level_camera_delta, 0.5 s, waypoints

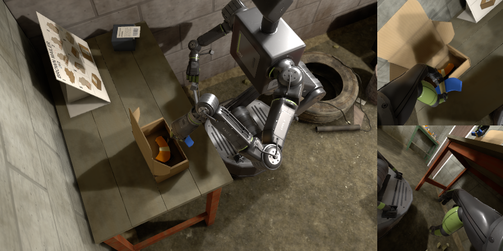R 5 1500 1129, -3 93 -37, -6 -37 -93, 70, tips 15 4 124, 24 89 125, 6 89 126, -10 40 66, -21 39 59. L -46 1070 567, 9 99 10, 95 -11 28, 27, tips 15 -25 125, 24 -67 125, 6 -65 125, -10 -43 56, -22 -41 51. Base. Camera 1995, -2 87 49, 100 2 0

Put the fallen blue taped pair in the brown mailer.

R500500500500500500499t500500500m500500500r500500500l500500499 L415524480487490509485t501489498i499506499m500506498r500500500l501501501 B500500500
